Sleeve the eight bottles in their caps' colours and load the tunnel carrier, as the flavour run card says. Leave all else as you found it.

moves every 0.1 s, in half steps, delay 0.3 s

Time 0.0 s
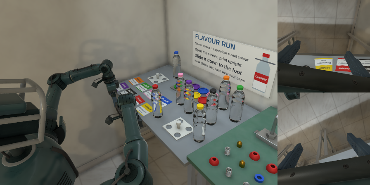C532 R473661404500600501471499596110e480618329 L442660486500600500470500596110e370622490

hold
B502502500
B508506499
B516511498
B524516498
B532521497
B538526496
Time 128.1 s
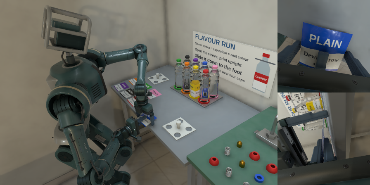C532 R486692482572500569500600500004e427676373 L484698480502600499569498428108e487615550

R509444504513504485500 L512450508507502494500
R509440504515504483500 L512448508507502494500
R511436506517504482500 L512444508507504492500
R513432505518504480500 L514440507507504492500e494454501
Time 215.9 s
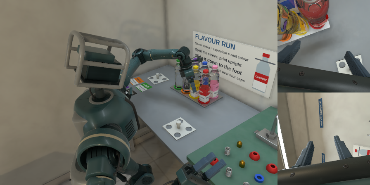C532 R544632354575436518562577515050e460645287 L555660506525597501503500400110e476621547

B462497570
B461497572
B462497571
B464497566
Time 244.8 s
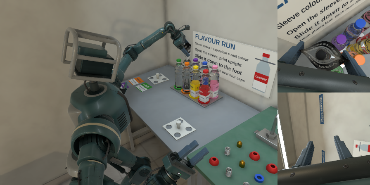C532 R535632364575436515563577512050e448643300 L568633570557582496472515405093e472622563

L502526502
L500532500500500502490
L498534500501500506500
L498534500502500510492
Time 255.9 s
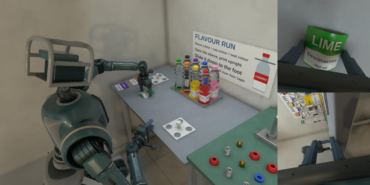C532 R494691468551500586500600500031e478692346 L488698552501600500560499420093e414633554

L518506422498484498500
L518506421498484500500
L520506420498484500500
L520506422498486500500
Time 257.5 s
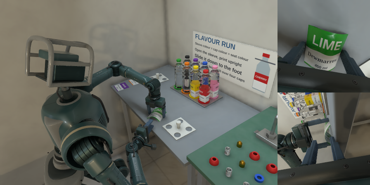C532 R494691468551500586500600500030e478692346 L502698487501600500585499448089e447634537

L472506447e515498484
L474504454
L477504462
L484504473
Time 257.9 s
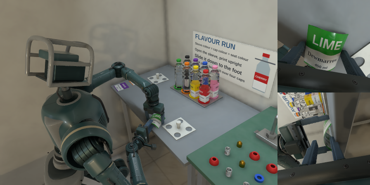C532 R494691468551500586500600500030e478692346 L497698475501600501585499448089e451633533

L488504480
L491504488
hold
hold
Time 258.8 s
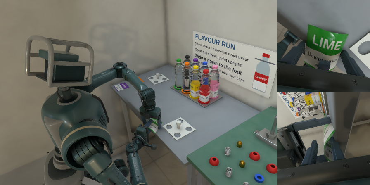C532 R494691468551500586500600500030e478692346 L493698468501600500586499448089e453633531

hold
hold
hold
R500498502502500500500 L503498503502500500500
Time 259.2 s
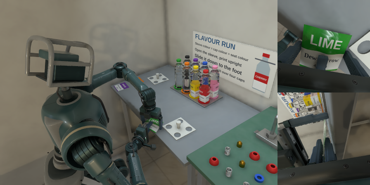C532 R494692468551501586500600499005e478693346 L493698468501600499586499449109e453633531

R502480502507502496500e503502505 L508480509504502499500
R507460503512506491500e500504510 L513458512506506499500
R509446504516508488500e497506515 L513448512508506498500
R511442506518508488500 L512448510509508496500
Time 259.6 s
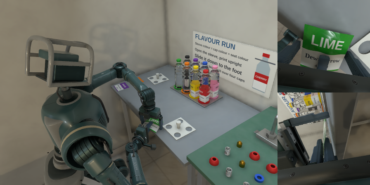C532 R494691468552499586500600501005e478693347 L493698468501600499586499449110e453633531

R514438507520508488497 L514446509509508494500
R514436507521508485500 L516440509507508494500
R516432507523508483505 L518434508507508494500
R518430508523508483500 L521430510509510494500
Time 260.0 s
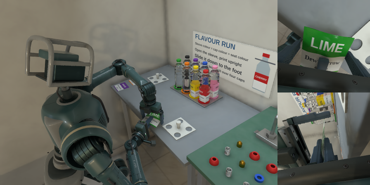C532 R496679469556484582509599513005e477694350 L496687470504600505583500444110e453625530

R521424510523510483500e515502540 L522422509510510492500
R519428510522510481500 L521426512511510494500
R521428510524510480500 L521428512509510494500
R523426511524510478500 L523426511509510492500
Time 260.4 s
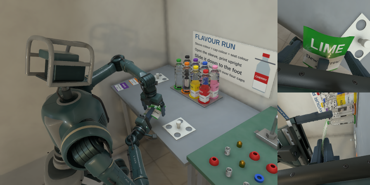C532 R500664471557464574522593529004e478696358 L500672472509599511579500438110e453617528

R523428511522512479500 L523430511509510492500
R523432511524512478500 L523432511509510492500
R521434512524510477500e529480549 L525434513510510490500
R523438511522510477500e531474549 L525438513510512490500
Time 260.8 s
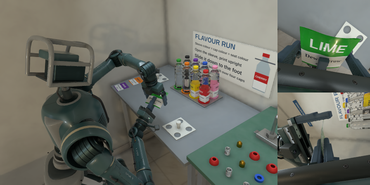C532 R505648473555443561538582542004e481695368 L505655475516597517574500433110e452609525

R523442511522510477500e529472549 L525444513508512490500
R523446513521512475500 L525448513508510490500
R525450513519512475500 L526454515508510490500
R525456511520510477500 L525458513508510490500
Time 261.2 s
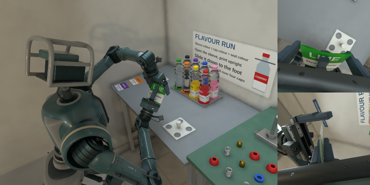C532 R510633476548425545555566551004e488690379 L510641478524595522568500426110e451602523

R523462511520510477500 L525462513508510490500
R521466514517510476500 L525466513506510490500
R521470514517510476500 L523470513506510490500
R519476512516510478500 L523476513506510490500
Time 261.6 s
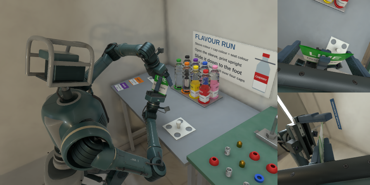C532 R515622478536411528570545555004e492683390 L515631481533591526562500421110e450598521

R519480512514508479500 L523482513506508490500
R519484512514508479500 L523484513506508490500
R517488511512508481500 L521488512505508493500
R517492511510508481507 L519492512505508493500
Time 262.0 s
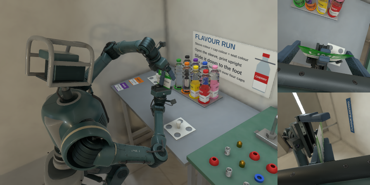C532 R519616481521403513581525554004e495674401 L521625484541587527556500417110e449597521

R517496511511506483500 L519496512505508493500
R514498509509506486500 L517500511503506493500
R507498505504504491500 L510500506
hold
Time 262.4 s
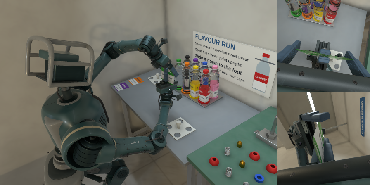C532 R523614484506400503586507550008e494666412 L525623486548583528551500414110e449597522

L500500498502500500500
L500500500
hold
hold
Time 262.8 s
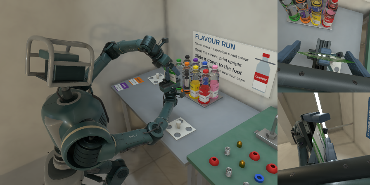C532 R524613484500400500587500549011e493663416 L527622488550582527549499413110e448598523

hold
L499500496
R500500500500500500514 L501502494498500500492
hold
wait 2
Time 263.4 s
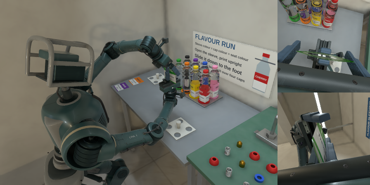C532 R524614484500400500587500549011e493663416 L527622487550582528549500413110e449598523

hold
hold
R500500500500500500527
hold
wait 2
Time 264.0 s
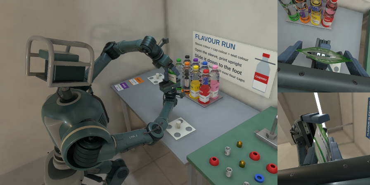C532 R524614484500400500587500549025e493663416 L527623487550582527549499413102e449598523

hold
hold
L500500500500500500497
R500502500
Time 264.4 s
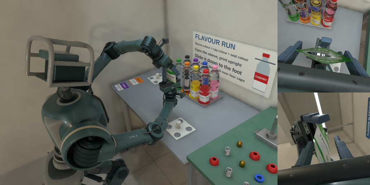C532 R524614484500400500587500549052e493663416 L527623487550582527549499413102e449598523

hold
R500504500
R500506500 L500500500500500500497
R500506500 L500500500500500500496
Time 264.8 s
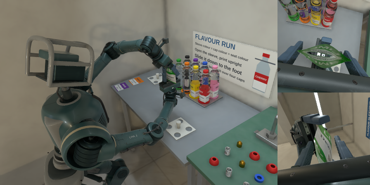C532 R524614484500400500587500549052e493663416 L527623487550582527549499413099e449598523

R500504500
L500500500500500500503
hold
hold
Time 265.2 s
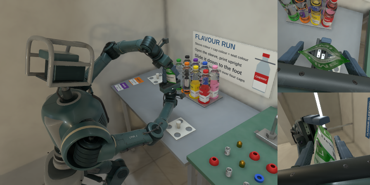C532 R524615484500400500587500549052e493663416 L527623487550582527549499413095e449598523

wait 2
R500502500 L500494500
R500506500500500500518 L500486500
R500510500 L500474500
R500512500 L500464500
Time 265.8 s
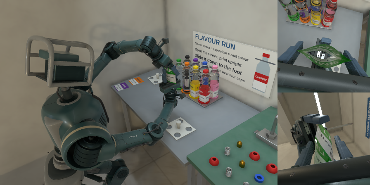C532 R524615484500400500587500549052e492663416 L527622487550582527549499413098e449597522

R500512500 L500456500
R498512500 L500452498
R498514500 L500450498
R500514498 L500450502
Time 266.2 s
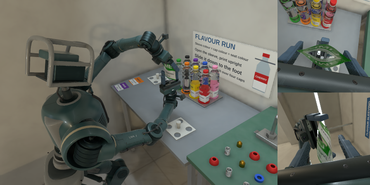C532 R524618484500400500587500549070e492664416 L527615487550582527549499413098e448594520

R497514488499500504500 L502458510
R491512475495500507480 L503468522500502500500
R487510458494500510500 L505482534500504500500
R482506445493500514500 L507494543502506500500
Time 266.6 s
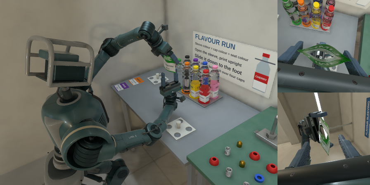C532 R523620483501400501587502549070e492666415 L527605488550582527549499413098e448590517

R479506431489498517500 L509504553502508500500
R476506417488498519500 L510512567500510500500
R478508407488498521500 L513518579500510500500
R484508405488498521500 L512520583500510500500e476520542
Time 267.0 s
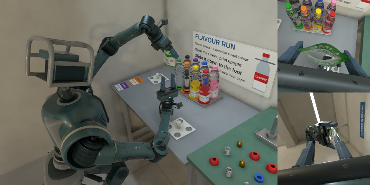C532 R520622472512401507586514549050e496677394 L529602497551582526545500411098e446591521

R490506404488498521500 L512518577500512500500
R497506402489496523500 L510516567500510500500
R505510401489496523500 L509514553500508500500
R512510401489498523500 L506508536
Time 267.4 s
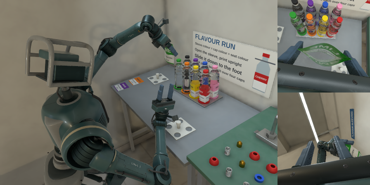C532 R517624451528406518582533547050e494684367 L531606514553582521537500407098e441596529

R518512402489498523500 L503504522500502498500
R522512403488498521500
R524512403486498521500e465430383
R524514403487498523500e460414390
